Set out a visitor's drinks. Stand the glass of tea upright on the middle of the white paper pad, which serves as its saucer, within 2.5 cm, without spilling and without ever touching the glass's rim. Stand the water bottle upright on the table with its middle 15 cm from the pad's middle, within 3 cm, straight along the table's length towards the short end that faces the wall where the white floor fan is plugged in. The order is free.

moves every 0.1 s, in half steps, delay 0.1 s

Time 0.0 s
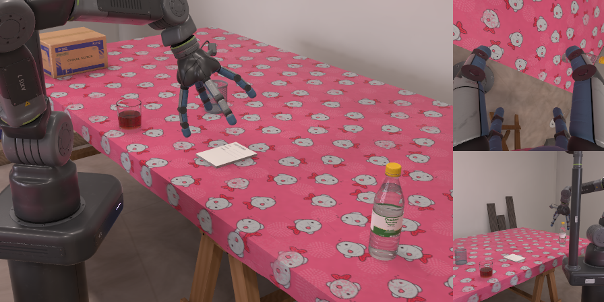C525 R500629573544590499531483406150t500414647i586500647m500586647r414500647e407561511

hold
R498500509t500506500i494500500m500494500r506500500
R495502525t500512500i489500500m500489500r511500500
R489504553498496499500t500511500i489500500m500489500r511500500
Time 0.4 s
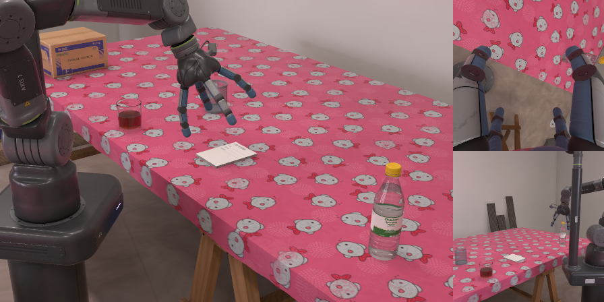C525 R500629574544590499531483406150t500416647i584500647m500584647r416500647e407561512

R482506579497494500500t500509499i490500499m500490499r510500499
R476506606494486500500t500506500i496500500m500496500r504500500
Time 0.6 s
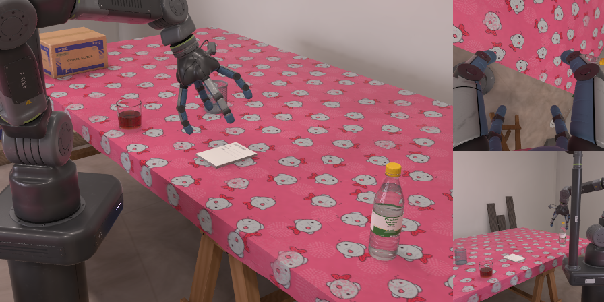C525 R500629577544590499531483407135t500425647i576500647m500576647r424500647e408560514

R471508620490480502500i496500500m500496500r504500500
R468510625487472502500t500498501i493500501m500493501r507500501
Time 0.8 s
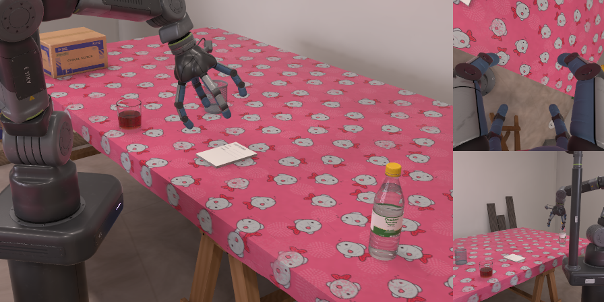C525 R498629585544590499534482408126t500429647i571500647m500571647r429500647e410558519

R465512625486466501500t500510502i475500500m500475500r525500500
R464512619484462500500t500501500i500500499m500500499r500500499
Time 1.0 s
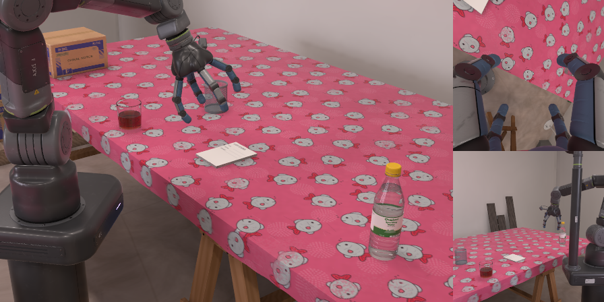C525 R495630596544590498541479411124t500430647i569500647m500569647r431500647e412555527

R463512615483458501500t500510500i491500500m500491500r509500500
R461514611482458503500t500496498i512500499m500512499r488500499
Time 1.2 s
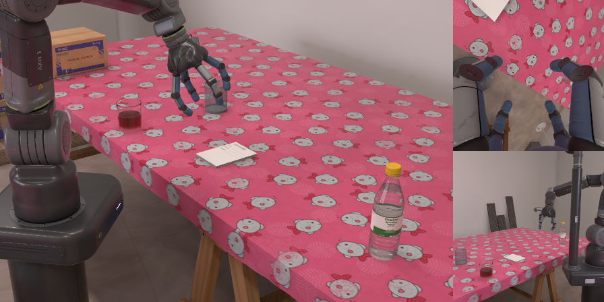C525 R492631607544590499550475417106t500435648i557500647m500557647r443500647e413554535

R459516610483458504500
R456518610486458504500t500495499
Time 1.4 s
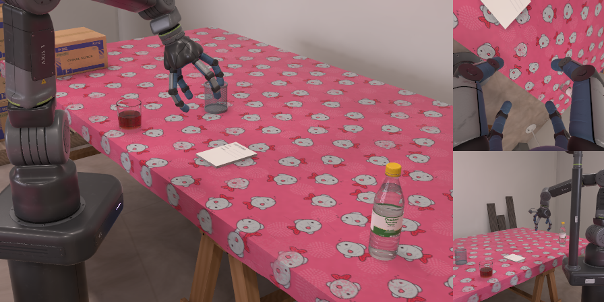C525 R489632616543590499560471426107t500436648i560500647m500560647r440500647e413553543

R453518607486458504500
R452518606488456505500i502500500r498500500
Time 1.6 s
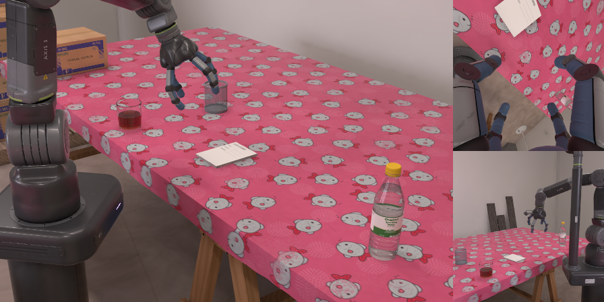C525 R485634626542591500569468436119t500432646i567500647m500567647r433500647e412552551

R449520603488456505500
R452520596490460505500
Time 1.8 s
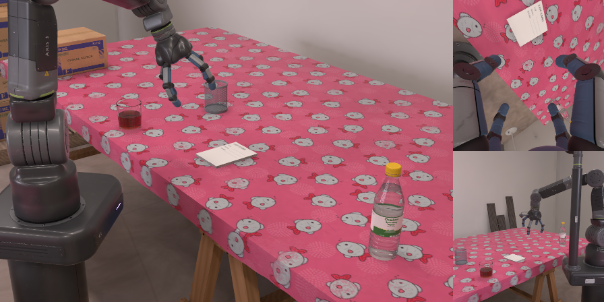C525 R481635635541591502577466446121t500432647i568500647m500568647r432500647e410553558

R454520585492464506500
R459518576495468506500e508510543
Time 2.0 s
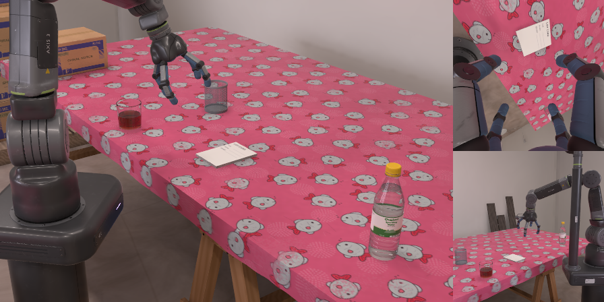C525 R477637644539592504584466458121t500432647i569500647m500568646r431500647e409554565

R457518576496466507500e521510534
R451522582496462507500e532512533
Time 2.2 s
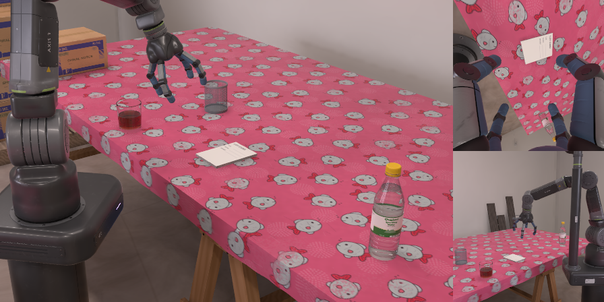C525 R473639651537593505588467467121t500432647i569500647m500568646r431500647e409555570

R443524588498458509500e533514538
R438528592498456509500e533516541
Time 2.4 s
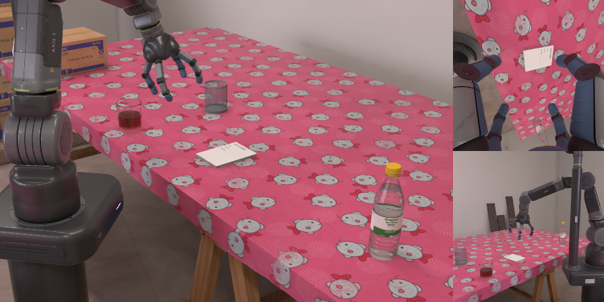C525 R469640658534594508592468477121t500432647i569500647m500568646r431500647e411556573

R436528590499454510500e532518540
R435528589501454508500e530520542
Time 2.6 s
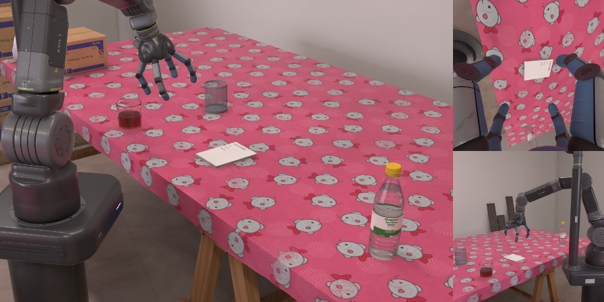C525 R464643665531594511595470490121t500432647i569500647m500568646r431500647e414557576

R435530586504454508500e529522540
R432530584505456510500e527522539
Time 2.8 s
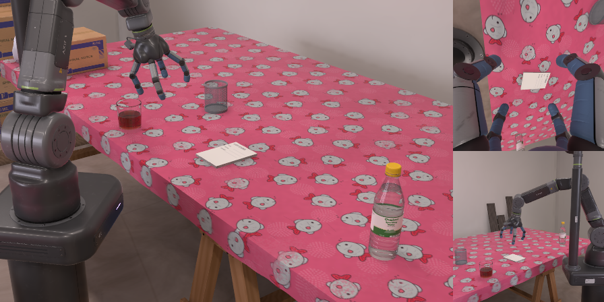C525 R458645673526595515596473503121t500432647i569500647m500568646r431500647e417559580

R430532582506456508500e532526540
R427534583506456508500e542530541
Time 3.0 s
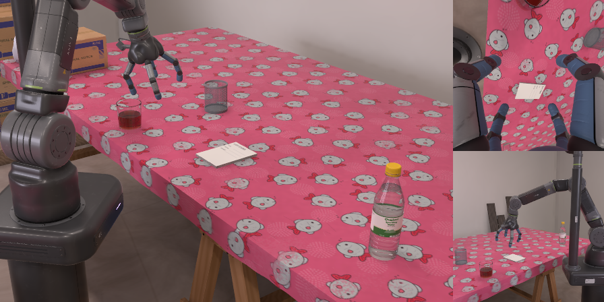C525 R452648681522596519596475516121t500432647i569500647m500568646r431500647e419561583

R423536584508458506500e548538546
R419538589509462505500e551546551
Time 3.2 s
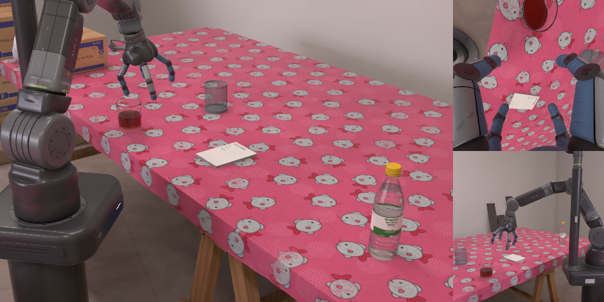C525 R446651688517596523593477528121t500432647i569500647m500568646r431500647e422563587

R418536590507470504500e547556559
R422536586506478502500e542564565
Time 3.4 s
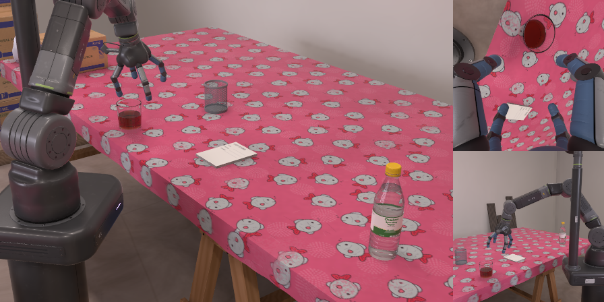C525 R439654696512596527590478538121t500432647i569500647m500568646r431500647e427567591

R435530571e526558559
R450522552
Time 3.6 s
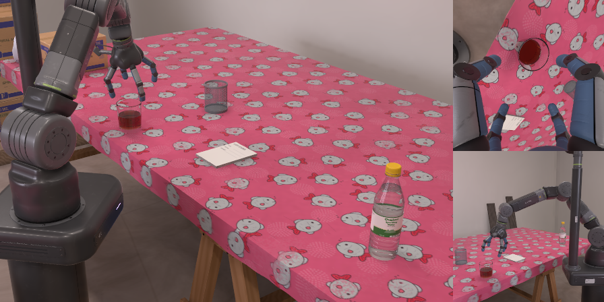C525 R432657703509595529587478545121t500432647i569500647m500568646r431500647e431573597

R470514532502498501500
hold
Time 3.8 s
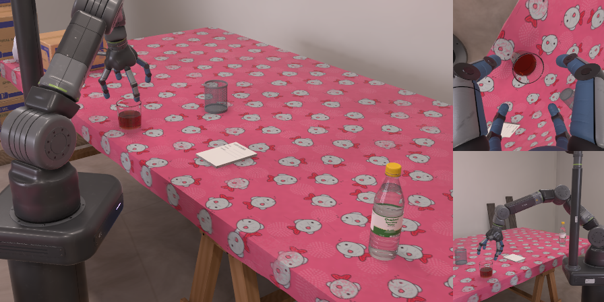C525 R427659708509595530586478546121t500432647i569500647m500568646r431500647e432577602

hold
hold
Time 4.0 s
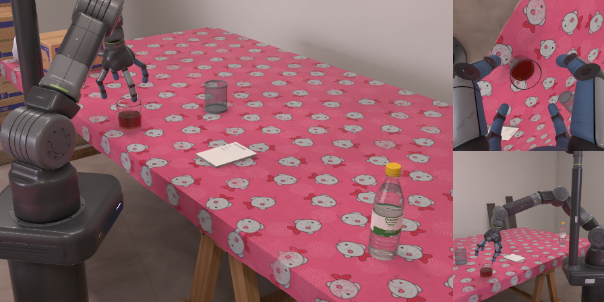C525 R425660710508595530586478546121t500432647i569500647m500568646r431500647e432579603

hold
R505512504t500502500i499500500m500499500r501500500
R506530508t500506500i495500500m500495500r505500500
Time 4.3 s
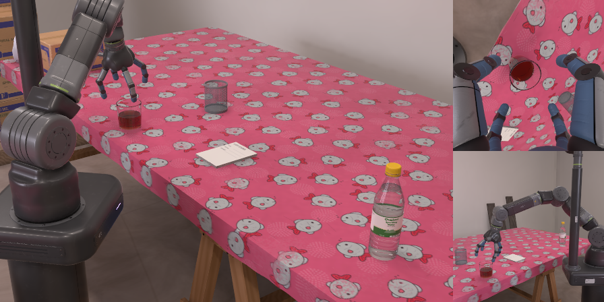C525 R425660711508595530586478547121t500432647i569500647m500568646r431500647e432579604

R512556513
R511578515501500498500i495500500m500495500r505500500
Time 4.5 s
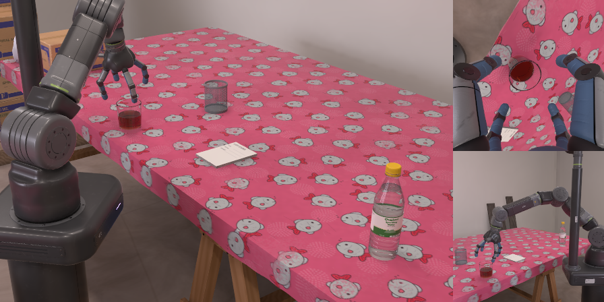C525 R426662711508595530586478546117t500434647i568500647m500567646r432500647e432580604

R511592512i495500500m500494500r505500500
R503596505i495500500r505500500
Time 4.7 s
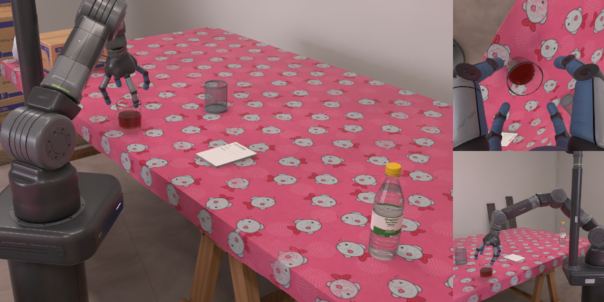C525 R427668712508595530586478546111t500437647i564500647m500564646r436500647e433582606

R502580501t500501500i495500500m500495500r505500500e500526521
R501560498t500503500i495500500m500495500r505500500e497518516
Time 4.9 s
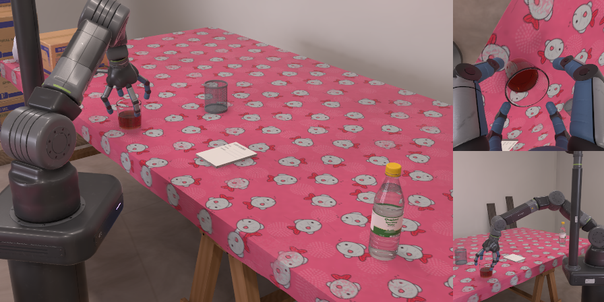C525 R427676713508595531586477546107t500437647i562500647m500560646r438500647e434586609

R500532500t500504500i495500500m500495500r505500500
Rt500504500i495500500m500495500r505500500
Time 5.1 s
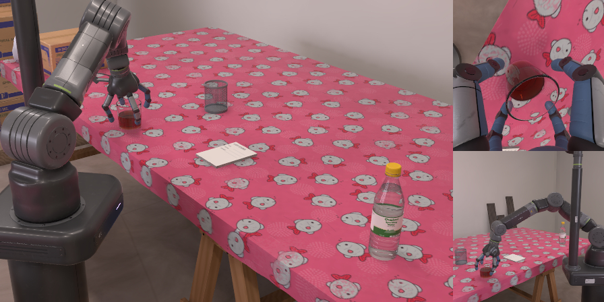C525 R427682713509595531586477546104t500438647i559500647m500558646r441500647e433587610

R500504500t500504500i495500500m500495500r505500500
Rt500503500i495500500m500495500r505500500
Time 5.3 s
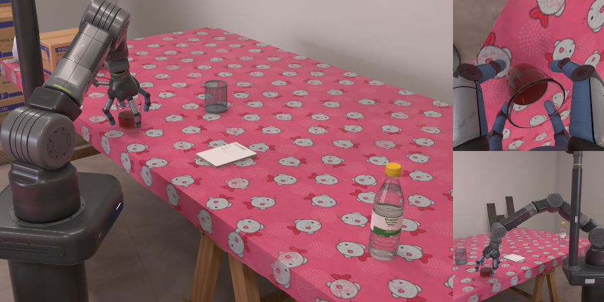C525 R427684713509595531586477546098t500441647i556500647m500555646r444500647e433588611

Rt500504500i495500500m500495500r505500500
Rt500505500i495500500m500495500r505500500
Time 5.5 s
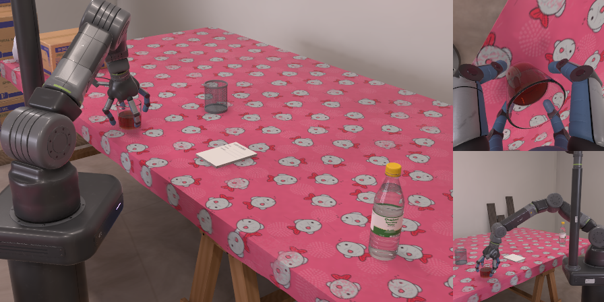C525 R427684713509595531586477546093t500443647i553500647m500552646r447500647e433588611

Rt500505500i495500500m500495500r505500500
Rt500505500i495500500m500495500r505500500
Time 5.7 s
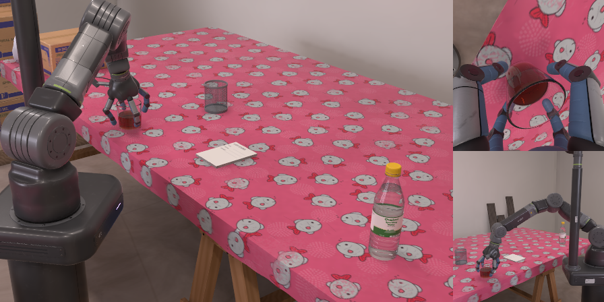C525 R428684713509595531586477546088t500446647i551500647m500550646r449500647e433588611

Rt500505500i495500500m500495500r505500500
Rt500505500i495500500m500495500r505500500
